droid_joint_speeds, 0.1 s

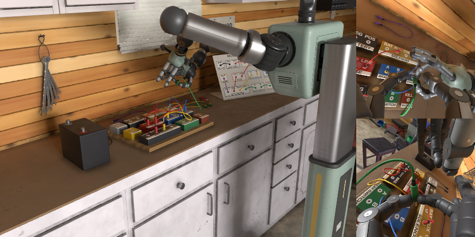R joints 77 5 -66 39 -69 36 80, 648 132 222, -16 90 -41, 77 37 52, 6, tips 0 -13 129, 23 77 146, 0 11 130, -23 77 145. L joints 120 48 -115 114 -50 -12 -96, 645 164 291, 62 -24 -75, 16 -89 42, 25, tips 0 22 145, 23 -102 129, 0 -20 147, -23 -103 129. Torso joints 834. Base. Camera -611 1358 658, 67 -66 -33, -70 -71 -2

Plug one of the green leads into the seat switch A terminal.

[0.00, 0.00, 0.00, 0.00, 0.00, 0.00, 0.00, 1.00, 0.000, 0.000, 0.000, 0.000, 0.000, 0.000, 0.000, 0.000, 0.000, 0.000, 0.000, 0.000, -0.03, -0.02, 0.00, 0.01, 0.01, -0.04, 0.02, 0.81, 0.000, 0.000, 0.000, 0.000, 0.000, 0.000, 0.000, 0.000, 0.000, 0.000, 0.000, 0.000, 0.000, 0.000, 0.000, 0.00]
